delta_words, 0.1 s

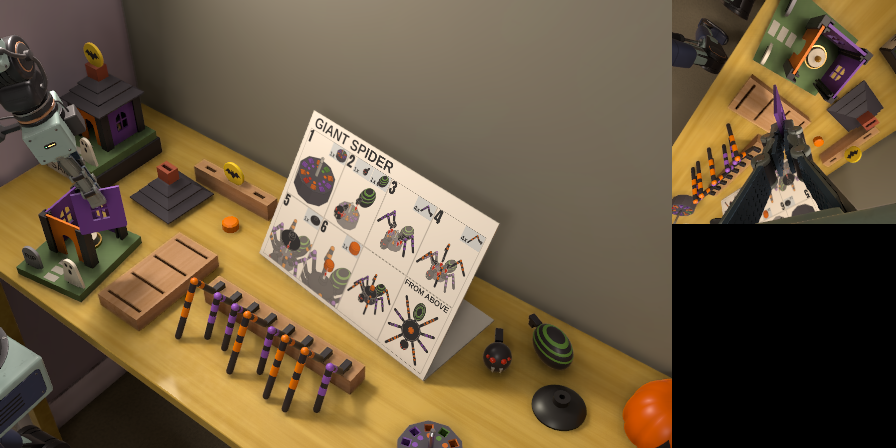R -402 924 1067, 26 96 8, -31 0 95, 3. Base. Camera 1131, 0 68 73, 100 0 0

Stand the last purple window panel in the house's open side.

R left 8 up 1 away 17 ccw 9 close 3 B500500500
